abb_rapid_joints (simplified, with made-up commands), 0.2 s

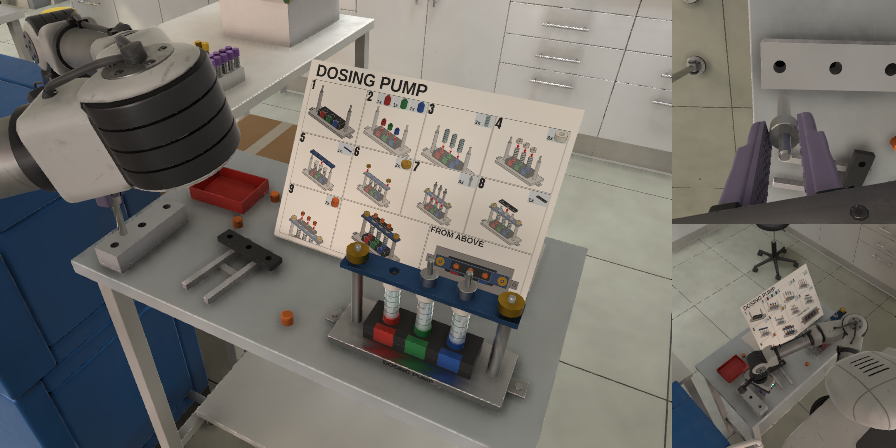R joints 66 103 -86 138 101 -83 146, 561 24 142, 0 0 -100, 96 28 0, 21. Torso joints 689. Base. Camera 167 -597 579, 68 41 -61, 50 -86 -1
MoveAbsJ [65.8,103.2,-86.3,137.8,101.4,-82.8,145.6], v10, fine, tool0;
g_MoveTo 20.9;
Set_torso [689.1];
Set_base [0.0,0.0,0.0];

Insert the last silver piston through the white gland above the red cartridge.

MoveAbsJ [74.0,104.0,-82.9,135.1,104.8,-85.5,137.2], v300, fine, tool0;
g_MoveTo 12.0;
